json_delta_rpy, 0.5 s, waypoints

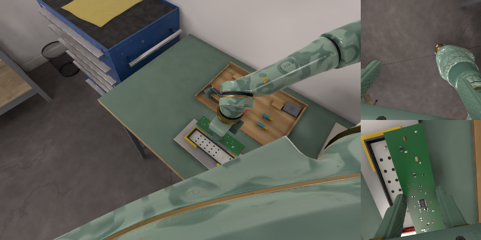R 273 -250 943, 0 -1 -100, 42 -91 1, 43. L 328 493 1335, 0 0 -100, 0 -100 0, 110. Base. Head -23 60. Camera 92 -26 1481, 46 -20 -87, -40 -92 0

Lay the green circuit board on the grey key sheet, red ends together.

{"right": {"position": {"x": -13.1, "y": 16.3, "z": -12.6}, "rotation": {"roll": 0.3, "pitch": 0.0, "yaw": 0.0}, "grip": 0.35}, "left": {"position": {"x": 0.2, "y": -0.3, "z": 0.0}}, "base": {"forward": 0.0, "left": 0.1, "turn_left": 0.0}, "head": {"pan": 0.1, "tilt": 0.0}}
